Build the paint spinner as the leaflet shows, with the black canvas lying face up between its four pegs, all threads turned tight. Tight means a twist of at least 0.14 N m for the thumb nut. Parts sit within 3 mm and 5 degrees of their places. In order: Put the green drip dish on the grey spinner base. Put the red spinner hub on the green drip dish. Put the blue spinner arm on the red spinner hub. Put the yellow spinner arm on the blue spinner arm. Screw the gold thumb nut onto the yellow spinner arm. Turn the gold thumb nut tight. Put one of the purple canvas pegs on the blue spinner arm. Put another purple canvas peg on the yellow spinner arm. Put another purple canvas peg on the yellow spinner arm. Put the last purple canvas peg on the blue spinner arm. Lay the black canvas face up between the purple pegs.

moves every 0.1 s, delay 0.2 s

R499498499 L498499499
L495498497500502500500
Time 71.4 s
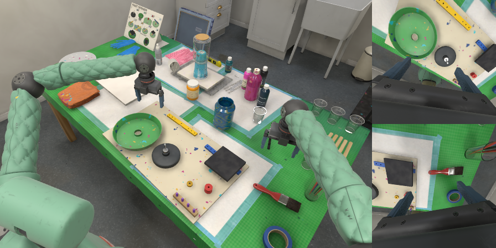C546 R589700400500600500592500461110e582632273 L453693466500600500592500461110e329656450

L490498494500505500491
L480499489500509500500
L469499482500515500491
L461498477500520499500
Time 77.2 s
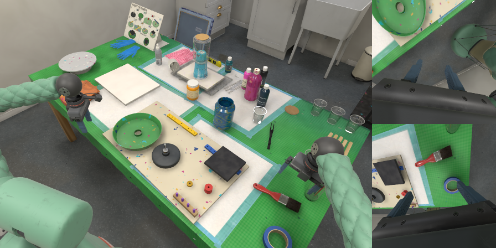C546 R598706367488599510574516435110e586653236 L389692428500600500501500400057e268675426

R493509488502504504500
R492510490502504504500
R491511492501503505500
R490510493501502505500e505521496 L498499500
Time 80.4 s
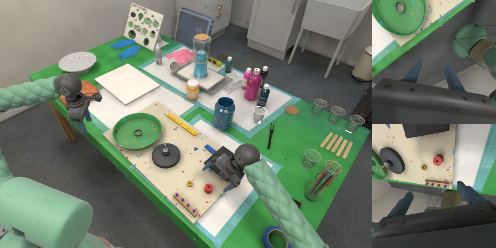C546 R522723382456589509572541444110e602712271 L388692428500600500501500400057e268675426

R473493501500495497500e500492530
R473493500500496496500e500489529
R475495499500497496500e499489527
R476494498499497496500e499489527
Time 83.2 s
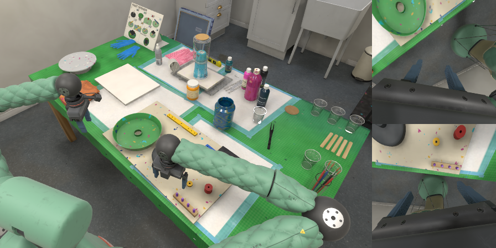C546 R480717375498600500592502461110e592668317 L388692428501600500501500400057e268675426

hold
R500499498
hold
hold
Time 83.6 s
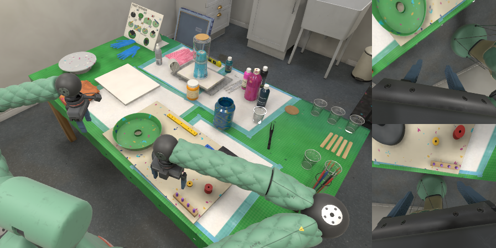C546 R479717374500600500592500461110e592667318 L388692428501600500501500400057e268675426

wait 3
R500498498
hold
R500498498
hold
hold
R498500504e498498505
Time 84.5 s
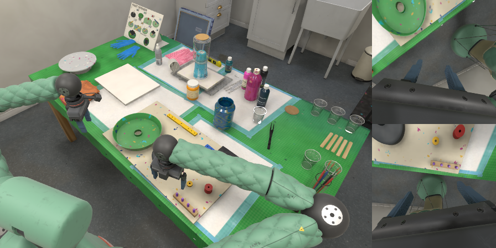C546 R479717374500600500592500461110e591667318 L388692428501600500501500400057e268675426

R495502510501500500496e494498513
R489505520
R484509530500500500492
R480511540
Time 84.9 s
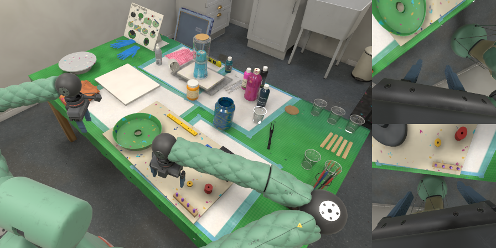C546 R477718379500600500592500461106e589665324 L388692428501600500501500400057e268675426

R477511544500500500496
R476512545e475502547
R477512545501500500496
R477511545
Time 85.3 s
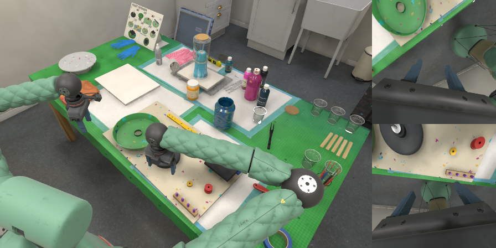C546 R467723398500600499592500461098e580666344 L388693428501600500501500400057e268675426

R477512545501500500496
R477512545
R478511545501500500496e471507537
R477511546e470507536
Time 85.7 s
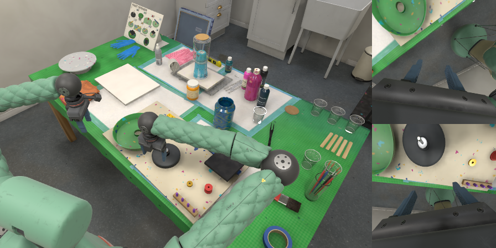C546 R457729419500600499592499461090e569668361 L388692428501600500501500400057e268675426

R477511545501500500496e470510535
R477511545e467511535
R477511545501500500496e467512533
R477511544e467513531
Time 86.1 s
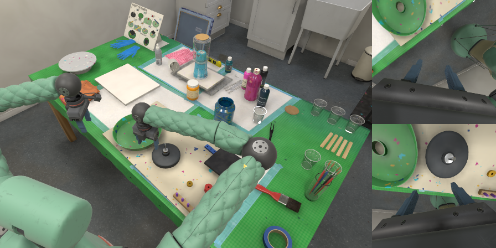C546 R448734437501600499592499461082e559670373 L388692428501600500501500400057e268675426

R478512545501500500496e465513530
R478511546e463513529
R477511546501500500496e461516529
R478510542e462514526
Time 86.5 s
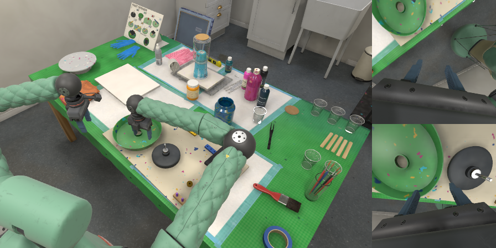C546 R436741460501600499592499461074e540675389 L388692428500600500501500400057e269675426

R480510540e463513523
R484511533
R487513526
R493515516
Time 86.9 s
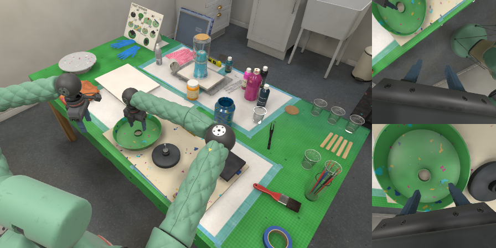C546 R428746476501600499592499461070e529678397 L388692428501600500501500400057e269674426

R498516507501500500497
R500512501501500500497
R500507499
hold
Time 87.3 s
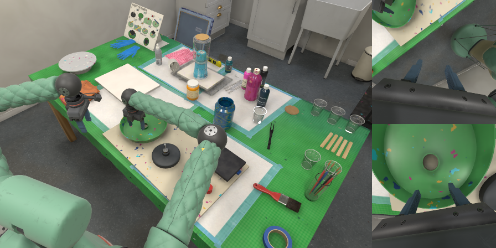C546 R425754483501600500592499461067e522684401 L388692428501600500501500400057e269674426

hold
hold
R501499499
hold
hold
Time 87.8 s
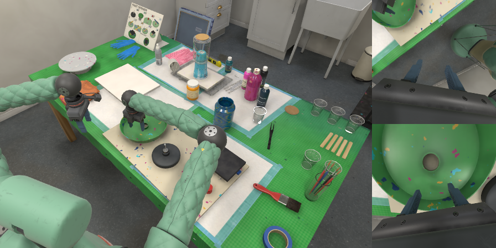C546 R425754482501600500592499461067e522685401 L388692428501600500501500400057e269674426

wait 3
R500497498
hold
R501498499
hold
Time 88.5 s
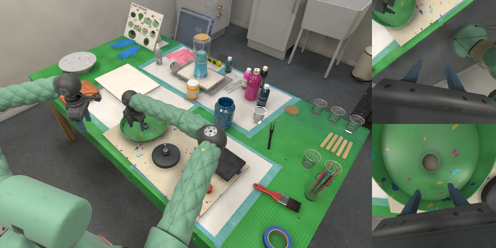C546 R425754482501600500592499461067e522685401 L388692428501600500501500400057e269674426

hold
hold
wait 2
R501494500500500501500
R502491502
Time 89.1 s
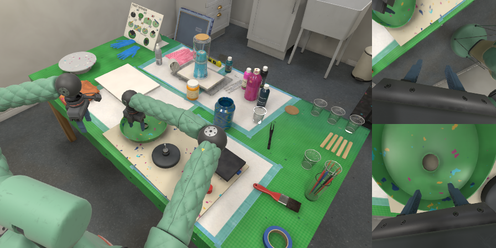C546 R426754482501600500592499461067e522685401 L388692428501600500501500400057e269674426

R506492510500500501500e495502502
R510495518e491503504
R513496522
R513497522
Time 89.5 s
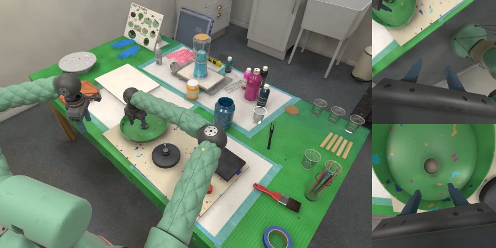C546 R428752487499600500592501461067e521684402 L388692428501600500501500400057e269674426

R511499518
R507503511
R504504505
R501504500
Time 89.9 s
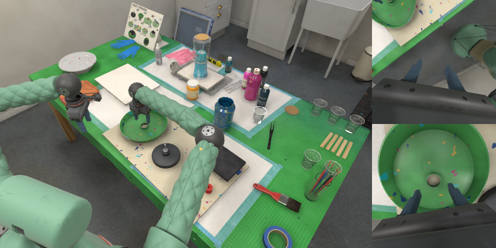C546 R432752495499600500592500461067e519685403 L388692428501600500501500400057e269674426

R500502499
hold
hold
hold
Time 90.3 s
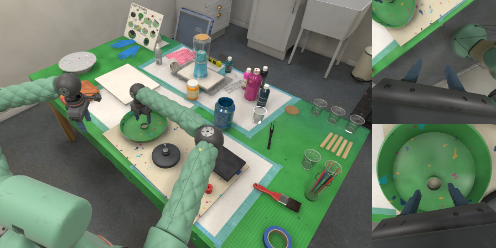C546 R433754496499600500592500461067e519687403 L388692428501600500501500400057e269674426

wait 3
R501502498
R501507498500500500495
R501513499
R500517499501500499493e493512504
R500516499e493511504
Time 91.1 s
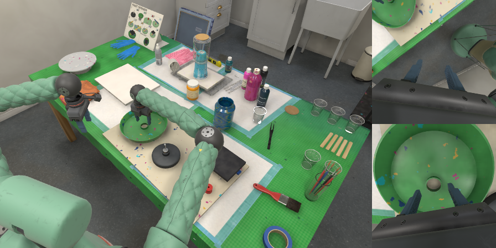C546 R433757496499600500592500461067e519688403 L388692428501600500501500400057e269674426

R500513499e493511504
R501509499e494510503
R501505498
hold
